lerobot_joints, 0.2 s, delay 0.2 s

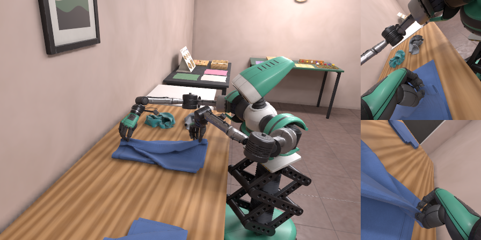R joints 102 39 -71 60 95 -59 -43, 752 -223 881, 25 -4 -97, 57 81 12, 0, tips 16 38 124, 22 53 126, 2 49 126, -12 47 122, -28 49 109. L joints -60 147 91 112 119 -60 -29, 401 -56 906, 1 1 -100, 24 97 1, 0, tips 15 -47 121, 21 -62 124, 5 -59 125, -12 -58 122, -28 -59 109. Torso joints 120. Base. Camera 920 1078 1540, -31 -87 -39, -95 32 3
{"right_j1.pos": 101.5, "right_j2.pos": 39.2, "right_j3.pos": -71.0, "right_j4.pos": 60.0, "right_j5.pos": 95.3, "right_j6.pos": -58.6, "right_j7.pos": -42.9, "right_grip.pos": 0, "right_thumb_x.pos": 16.1, "right_thumb_y.pos": 37.6, "right_thumb_z.pos": 124.0, "right_index_x.pos": 21.8, "right_index_y.pos": 53.3, "right_index_z.pos": 125.6, "right_middle_x.pos": 1.7, "right_middle_y.pos": 48.9, "right_middle_z.pos": 126.2, "right_ring_x.pos": -12.4, "right_ring_y.pos": 47.4, "right_ring_z.pos": 122.0, "right_little_x.pos": -27.8, "right_little_y.pos": 49.0, "right_little_z.pos": 109.3, "left_j1.pos": -60.3, "left_j2.pos": 146.6, "left_j3.pos": 90.9, "left_j4.pos": 111.9, "left_j5.pos": 119.2, "left_j6.pos": -60.3, "left_j7.pos": -29.2, "left_grip.pos": 0, "left_thumb_x.pos": 14.9, "left_thumb_y.pos": -46.7, "left_thumb_z.pos": 121.3, "left_index_x.pos": 20.9, "left_index_y.pos": -61.5, "left_index_z.pos": 124.0, "left_middle_x.pos": 4.5, "left_middle_y.pos": -59.2, "left_middle_z.pos": 124.9, "left_ring_x.pos": -12.4, "left_ring_y.pos": -57.5, "left_ring_z.pos": 121.9, "left_little_x.pos": -27.7, "left_little_y.pos": -59.4, "left_little_z.pos": 109.3, "t1.pos": 120.2, "forward.pos": 0.0, "left.pos": 0.0, "turn_left.pos": 0.0}

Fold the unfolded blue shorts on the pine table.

{"right_j1.pos": 101.7, "right_j2.pos": 38.9, "right_j3.pos": -71.1, "right_j4.pos": 59.7, "right_j5.pos": 95.2, "right_j6.pos": -58.6, "right_j7.pos": -42.8, "right_grip.pos": 0, "right_thumb_x.pos": 20.3, "right_thumb_y.pos": 73.7, "right_thumb_z.pos": 104.4, "right_index_x.pos": 19.0, "right_index_y.pos": 32.4, "right_index_z.pos": 115.2, "right_middle_x.pos": 5.7, "right_middle_y.pos": 36.2, "right_middle_z.pos": 118.9, "right_ring_x.pos": -12.4, "right_ring_y.pos": 47.8, "right_ring_z.pos": 122.0, "right_little_x.pos": -27.7, "right_little_y.pos": 49.3, "right_little_z.pos": 109.3, "left_j1.pos": -60.4, "left_j2.pos": 146.3, "left_j3.pos": 91.0, "left_j4.pos": 112.0, "left_j5.pos": 119.3, "left_j6.pos": -60.4, "left_j7.pos": -29.5, "left_grip.pos": 0, "left_thumb_x.pos": 19.8, "left_thumb_y.pos": -72.9, "left_thumb_z.pos": 105.3, "left_index_x.pos": 20.0, "left_index_y.pos": -47.4, "left_index_z.pos": 118.2, "left_middle_x.pos": 4.3, "left_middle_y.pos": -49.5, "left_middle_z.pos": 120.3, "left_ring_x.pos": -12.4, "left_ring_y.pos": -57.4, "left_ring_z.pos": 121.8, "left_little_x.pos": -27.8, "left_little_y.pos": -59.3, "left_little_z.pos": 109.3, "t1.pos": 120.2, "forward.pos": -6.7, "left.pos": -17.7, "turn_left.pos": 0.7}
